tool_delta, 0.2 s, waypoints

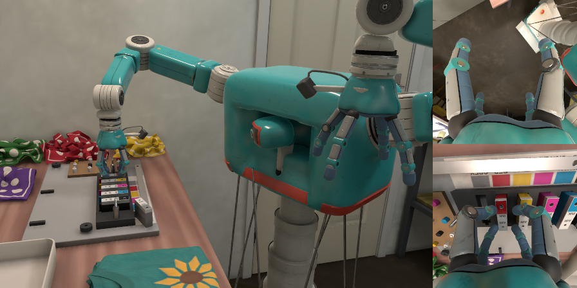R -283 409 1013, 1 100 1, -52 1 -85, 39, tips 0 -26 122, 26 0 122, 0 26 123, -26 0 123. L 216 187 524, 0 100 -1, -64 1 77, 126, tips 0 73 123, 73 0 123, 0 -73 123, -73 0 123. Base. Camera 488, 1 30 95, 100 -3 0

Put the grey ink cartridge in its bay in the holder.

R545520490502500567502t500499501i502500501m500501500r499500500 L501500501499499500500 B499500500
